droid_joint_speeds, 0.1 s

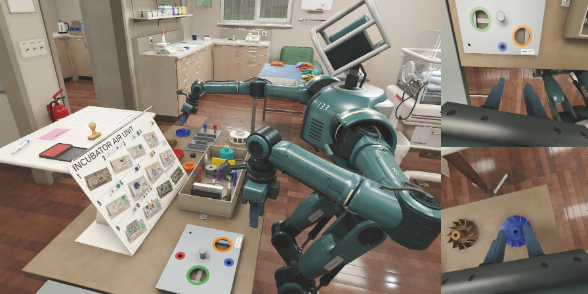R joints 84 37 -83 39 79 -65 11, 692 -425 71, 40 -6 -91, -15 -99 0, 33. L joints 100 90 -87 122 -82 101 -166, 327 390 155, 0 -1 -100, -33 -94 1, 37. Torso joints 373. Base. Camera 377 952 630, 7 -89 -45, -100 -9 2

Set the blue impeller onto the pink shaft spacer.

[0.00, -0.05, 0.01, -0.07, 0.00, 0.00, -0.03, 0.70, 0.00, 0.00, 0.00, 0.00, 0.00, 0.00, 0.00, 0.66, 0.000, 0.000, 0.000, 0.00]
